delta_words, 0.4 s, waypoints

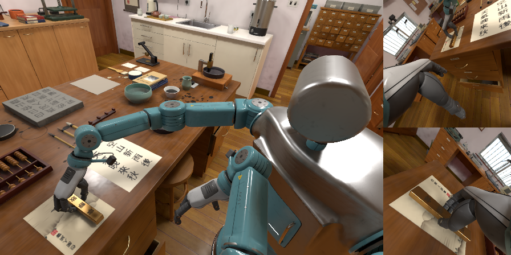R -313 587 321, 0 100 0, -47 0 -88, 22, tips 15 28 124, 21 65 125, 4 66 125. L 65 515 271, 0 100 0, 96 0 29, 96, tips 15 12 123, 21 -106 124, 4 -106 125. Camera 607, 5 61 79, 100 -9 0

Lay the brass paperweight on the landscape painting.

R right 1 up 5 away 1 tipaway 0 open 4t500498500i500503500m500502500 L right 0
